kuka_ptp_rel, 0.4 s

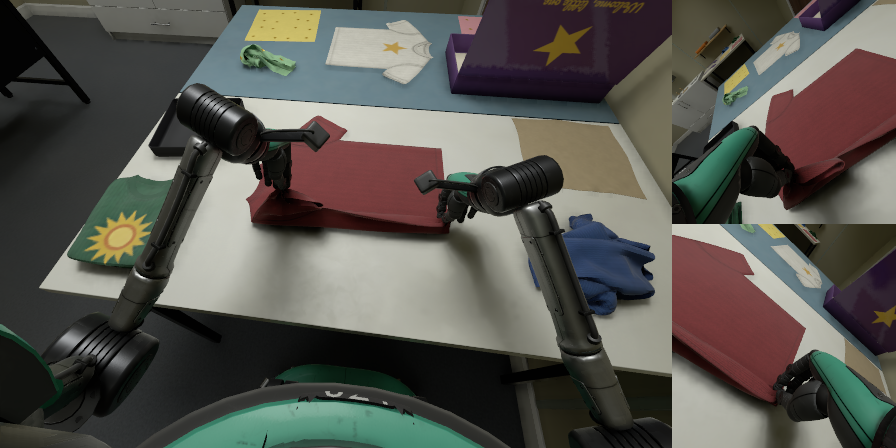R joints 11 19 -17 122 8 -90 24, 450 -167 833, -9 -1 -100, 100 -1 -9, 0, tips 16 48 121, 25 57 126, 4 52 124, -12 48 122, -27 50 109. L joints 20 19 -19 126 11 -101 26, 453 148 898, -8 0 -100, -100 1 8, 0, tips 14 -45 123, 21 -50 126, 3 -46 125, -13 -47 122, -28 -49 109. Torso joints 257. Base. Head 6 51. Camera 122 8 1296, 53 7 -84, 11 -99 -1

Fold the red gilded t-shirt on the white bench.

R: PTP_REL {A1 0.89, A2 -0.30, A3 0.38, A4 -1.01, A5 1.05, A6 -0.84, A7 -0.40}
L: PTP_REL {A1 1.34, A2 -0.41, A3 -0.02, A4 -1.62, A5 0.56, A6 -0.77, A7 -0.37}
